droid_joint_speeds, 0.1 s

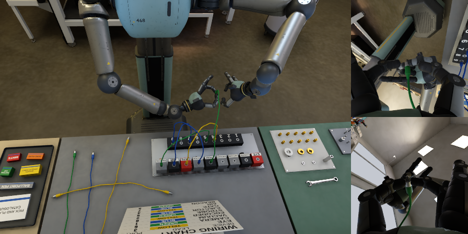R joints 47 -1 -120 67 42 41 0, 300 299 249, -25 92 31, -85 -36 39, 6, tips 0 -15 127, 23 86 142, 0 9 130, -23 78 145. L joints 108 64 -131 109 -74 35 -67, 325 325 257, -50 -33 -80, 86 -34 -39, 31, tips 0 25 129, 23 -103 129, 0 -24 131, -23 -103 129. Torso joints 846. Base. Camera 974 -16 1049, -56 10 -83, 10 99 5

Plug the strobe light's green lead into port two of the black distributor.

[-0.15, -0.15, 0.01, -0.43, 0.09, 0.33, -0.21, 1.00, 0.000, 0.000, 0.000, 0.000, 0.000, 0.000, 0.000, 0.000, 0.000, 0.000, 0.000, 0.000, -0.12, -0.30, 0.07, -0.05, 0.06, 0.02, 0.01, 0.76, 0.000, 0.000, 0.000, 0.000, 0.000, 0.000, 0.000, 0.000, 0.000, 0.000, 0.000, 0.000, 0.001, 0.000, 0.000, 0.00]
